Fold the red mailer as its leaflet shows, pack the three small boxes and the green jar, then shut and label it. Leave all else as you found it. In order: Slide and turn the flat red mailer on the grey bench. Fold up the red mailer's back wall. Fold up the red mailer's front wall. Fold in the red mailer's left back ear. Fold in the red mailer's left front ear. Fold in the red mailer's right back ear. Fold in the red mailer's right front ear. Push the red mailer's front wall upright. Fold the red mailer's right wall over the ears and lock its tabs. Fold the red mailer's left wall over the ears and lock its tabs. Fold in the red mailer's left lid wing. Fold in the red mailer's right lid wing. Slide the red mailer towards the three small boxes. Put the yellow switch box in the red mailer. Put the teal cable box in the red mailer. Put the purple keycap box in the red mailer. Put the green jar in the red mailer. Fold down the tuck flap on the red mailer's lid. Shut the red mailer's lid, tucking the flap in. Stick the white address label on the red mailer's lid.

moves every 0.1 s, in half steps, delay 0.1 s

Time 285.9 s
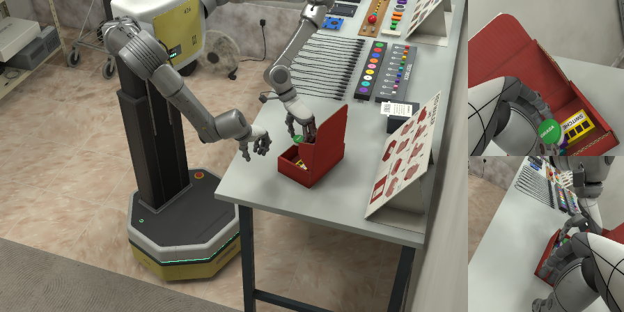C541 R502810608500600500567500574032t515527634i524574636m506575635r489575631e431694581 L543819636500600500426500567033t514474634i526426636m506425636r489431632e566725720

L513520473t500489498
L519542447t500489497e486530455
L505566441t501489497
L483580452t501489497
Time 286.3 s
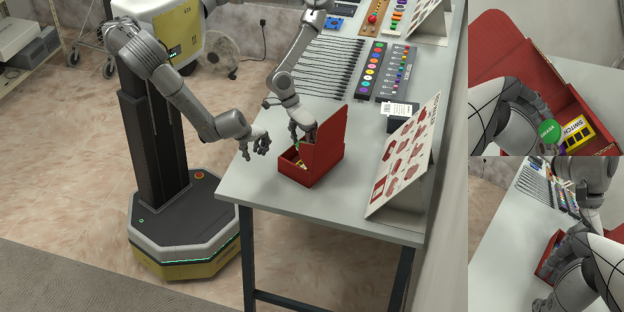C541 R502810608500600500567500574032t515527634i524574636m506575635r489575631e431694581 L546825628500600500426500567033t515474634i526426636m506425636r489431632e563732712

L480564475t501489498
L490536494t501489498
L497514503t501489498e495512491
L498504504500500500500t501489498e497498492
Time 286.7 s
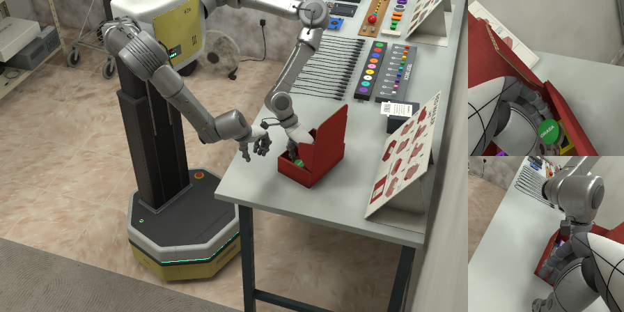C541 R502810608500600500567500574032t515527634i524574636m506575635r489575631e431694581 L544838623500600500426500567033t515474634i526426636m506425636r489431632e560740708

Lt501489498e499500497
L499498502t501489498
Lt501491499i499505499m500503499
Lt500497500i500502500m500501500
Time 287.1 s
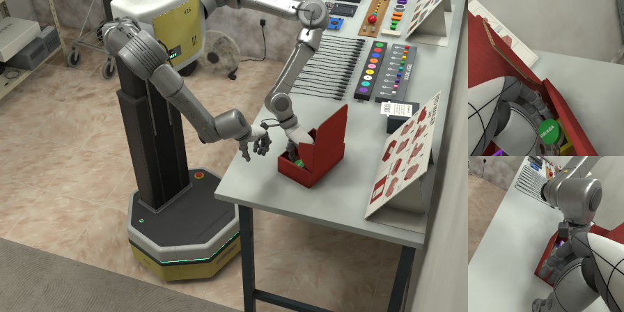C541 R502810608500600500567500574032t515527634i524574636m506575635r489575631e431694581 L544838623500600501426499567033t514474634i526426636m506425636r489431632e560740708

Lt500501500i500499500m500499500
Lr500499500
Li500499500m500499500r500498500
Lt500501500i500499500m500499500
Lt500503500i500497500m500497500r500496500
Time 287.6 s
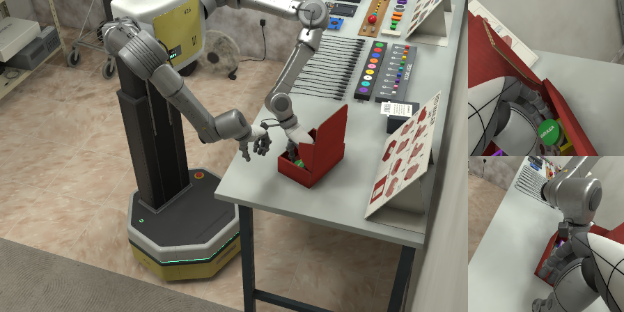C541 R502810608500600500567500574032t515527634i524574636m506575635r489575631e431694581 L544838623500600501426499567037t514477634i526424636m506423636r489429632e560740708

Lt499507500i500492500m500493500r500492500
Li499493500r500488500
Lt499503500r500490500
hold
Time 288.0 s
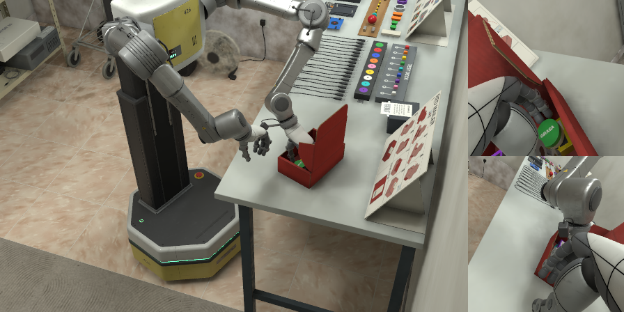C541 R502810608500600500567500574032t515527634i524574636m506575635r489575631e431694581 L544838623500600501426499567050t513482634i525417636m506417636r489418632e560740708

hold
hold
hold
L499474502
L501450507
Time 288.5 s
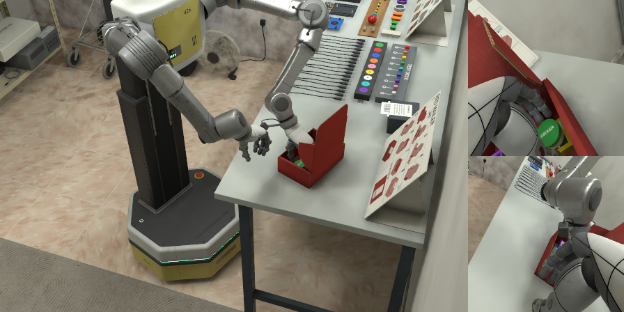C541 R502810608500600500567500574032t515527634i524574636m506575635r489575631e431694581 L544836623500600500426500567050t513482634i525416636m506416636r489416632e561739708

L515440528
L527442546e522450546
L522462535e515462532
hold
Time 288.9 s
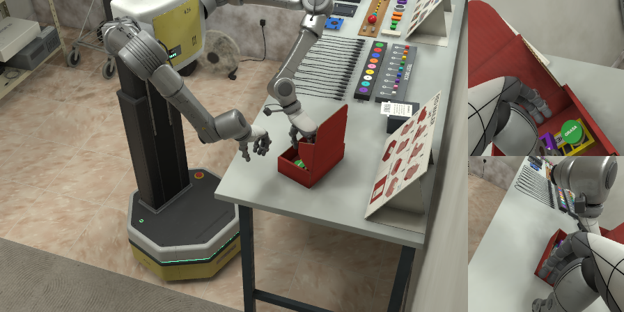C541 R502810608500600500567500574032t515527634i524574636m506575635r489575631e431694581 L548825630500600500426500567050t513482634i525416636m506416636r489416632e564729716

hold
hold
hold
L498498504
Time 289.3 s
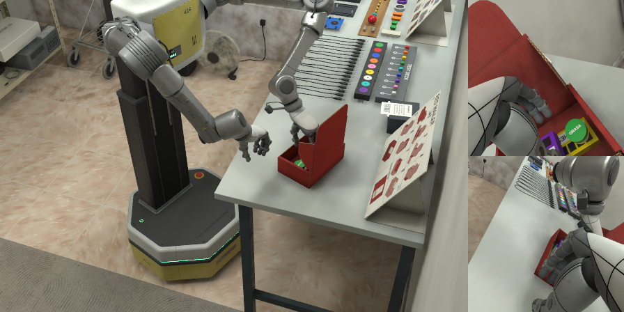C541 R502810608500600500567500574032t515527634i524574636m506575635r489575631e431694581 L548825629500600500426499567050t513482634i525416636m506416636r489416632e564729716

L500498506
hold
L498498504
hold
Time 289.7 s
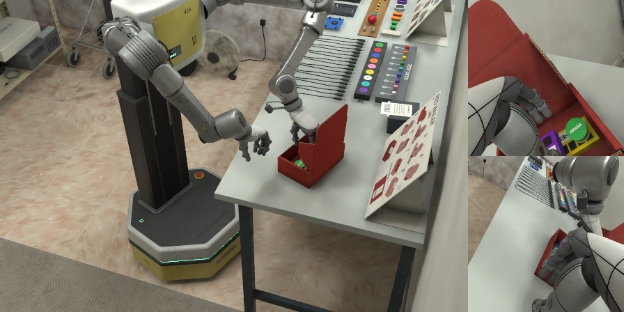C541 R502810608500600500567500574032t515527634i524574636m506575635r489575631e431694581 L548825630500600501426499567050t513482634i525416636m506416636r489416632e564729716

hold
L486484524
L476470548t500501500i500499500m500499500r500499500
L481468557498500499500
L491476559e511484541
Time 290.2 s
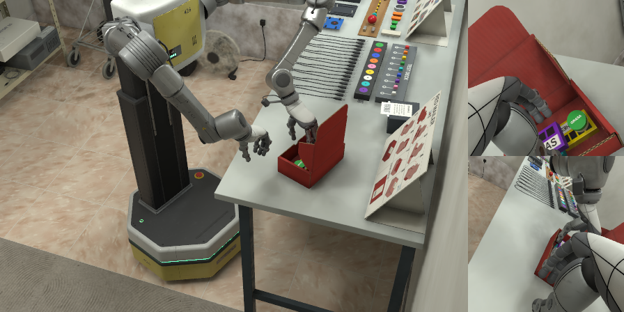C541 R502810608500600500567500574032t515527634i524574636m506575635r489575631e431694581 L544820639500600499426501567051t513483634i525416636m506416636r489415632e567726722

L506486565e512486550
L521494571e516488567
L532496580e513490579
L540496588e510490591
